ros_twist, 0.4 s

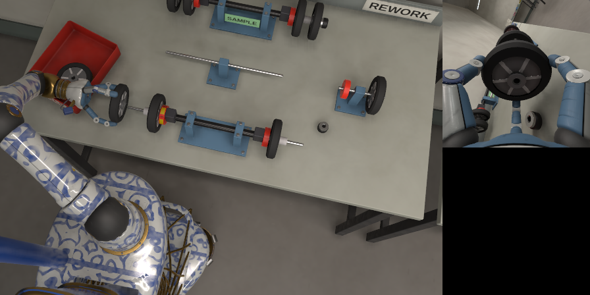R 419 99 88, -3 -100 -9, 1 9 -100, 111, tips 0 -63 147, 56 32 147, -54 32 146. Base. Camera -40 -314 1293, 30 6 -95, 19 -98 0

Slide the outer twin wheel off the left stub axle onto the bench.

twist: {linear: {x: 0.079, y: -0.001, z: 0.024}, angular: {x: 0.60, y: -0.03, z: 0.00}}
gripper: {position: 0.096}
thumb: {thumb_x: 0.000, thumb_y: 0.000, thumb_z: 0.000}
index: {index_x: 0.000, index_y: 0.000, index_z: 0.000}
middle: {middle_x: 0.000, middle_y: 0.000, middle_z: 0.000}
cmd_vel: {linear: {x: 0.000, y: 0.000}, angular: {z: 0.000}}
